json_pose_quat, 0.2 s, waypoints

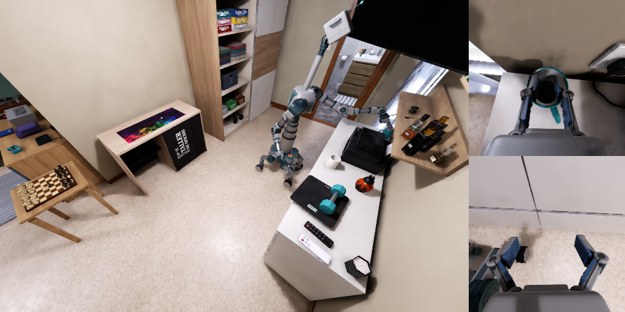R 247 -363 447, 73 6 -68, 9 -100 0, 96. L 834 373 888, 75 4 -66, 5 -100 1, 29. Base. Camera 403 -1577 1789, -43 55 -71, 79 61 0
{"right": {"position": [0.247, -0.363, 0.447], "rotation": [0.016, -0.915, -0.042, -0.400], "gripper": 0.096}, "left": {"position": [0.834, 0.373, 0.888], "rotation": [0.008, -0.911, -0.026, -0.412], "gripper": 0.029}, "base": [0.000, 0.000, 0.000]}

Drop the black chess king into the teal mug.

{"left": {"position": [0.832, 0.373, 0.896], "rotation": [0.008, -0.910, -0.026, -0.413]}}
